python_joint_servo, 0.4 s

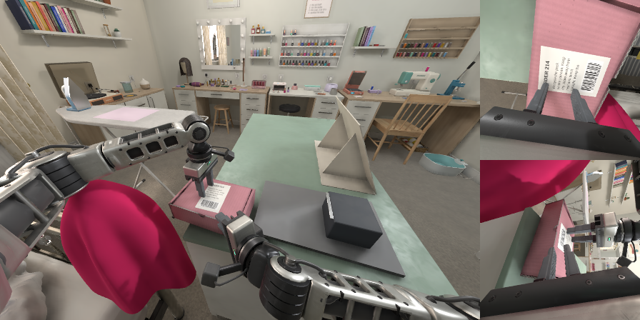R joints 46 18 -86 123 -6 -59 -32, 353 138 95, 59 72 -36, 22 28 93, 16. L joints 72 48 -70 98 79 -97 -48, 467 238 82, 1 0 -100, -100 7 -1, 44. Torso joints 361. Base. Head 16 34. Camera 124 24 454, 80 23 -56, 27 -96 0
right.servo_j([0.811, 0.311, -1.499, 2.154, -0.099, -1.021, -0.553])
right.gripper.move(0.016)
left.servo_j([1.259, 0.846, -1.228, 1.703, 1.373, -1.689, -0.832])
left.gripper.move(0.044)
torso.move(0.361)
base.move(0.000, 0.000, 0.000)
head.move(0.278, 0.593)

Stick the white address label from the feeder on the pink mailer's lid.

right.servo_j([0.932, 0.445, -1.493, 2.221, 0.105, -0.857, -0.620])
right.gripper.move(0.040)
left.servo_j([1.283, 0.836, -1.219, 1.708, 1.393, -1.729, -0.817])
left.gripper.move(0.014)
